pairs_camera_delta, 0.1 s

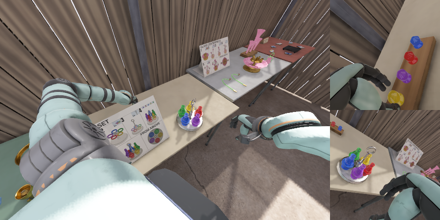R 277 85 432, 3 65 76, 10 -76 64, 38, tips 12 14 105, 20 65 106, 6 64 105. L -226 -33 848, 2 64 77, -1 77 -64, 34, tips 13 -16 104, 20 -63 105, 5 -63 105. Base. Head 37 47. Camera 675, -3 -65 -76

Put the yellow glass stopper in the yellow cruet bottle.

R: position x=+0 y=+0 z=+0 grip=+1 thumb thumb_x=+0 thumb_y=+0 thumb_z=+0 index index_x=+0 index_y=+0 index_z=+0 middle middle_x=+0 middle_y=+0 middle_z=+0 | L: position x=+0 y=+10 z=+12 rotation rx=+0.0 ry=+0.0 rz=+0.0 grip=-6 thumb thumb_x=+0 thumb_y=-3 thumb_z=+0 index index_x=+0 index_y=+4 index_z=+0 middle middle_x=+0 middle_y=+4 middle_z=+0 | base forward=+0 left=+0 turn_left=+0.0
